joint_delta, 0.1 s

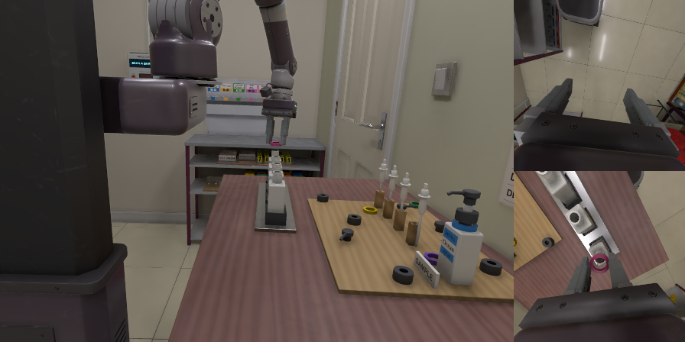R joints 29 36 30 79 -2 44 -4, 406 -386 159, -16 7 -98, 40 92 0, 34. L joints 9 28 3 109 0 40 -9, 442 245 273, 0 0 -100, 0 100 0, 94. Torso joints 841. Base. Camera -554 -312 310, 97 -2 -25, -1 -100 4

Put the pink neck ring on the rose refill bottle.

R500501502501500497500494 B500500500
